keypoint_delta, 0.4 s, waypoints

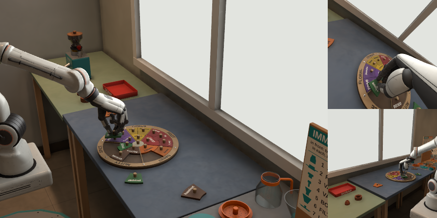R -227 843 1559, 1 100 1, 95 -1 32, 3, tips 21 52 176, 34 77 178, 9 76 178, -14 60 82, -31 58 74. Base. Camera 1696, -1 43 90, 100 1 0

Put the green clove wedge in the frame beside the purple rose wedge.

R493521475505500498494500500t500505498i499496499m499498499r500500500l501500500 B500500500
